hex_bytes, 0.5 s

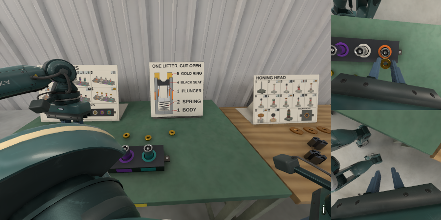R 248 318 38, 0 100 1, 78 0 62, 30. L -300 278 261, -4 97 -26, -99 -1 12, 28. Base. Head 42 33. Camera 384, 0 54 84, 100 0 0

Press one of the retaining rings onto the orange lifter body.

800800800800800800BA785E7E4813800800800FFB800800800800800
